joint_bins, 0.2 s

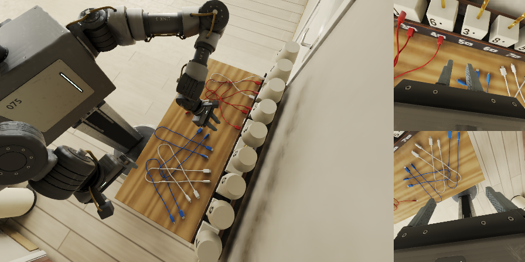R joints 124 6 -101 102 -75 32 -172, 456 -30 1210, 0 0 -100, 0 -100 0, 110. L joints 87 53 -111 127 -70 -54 -2, 505 371 973, 60 18 -78, 29 -96 0, 29. Torso joints 826. Camera 668 110 1728, -26 23 -94, 74 67 -4

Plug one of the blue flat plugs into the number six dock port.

127 127 128 128 128 127 129 255 139 77 88 124 119 126 195 67 130
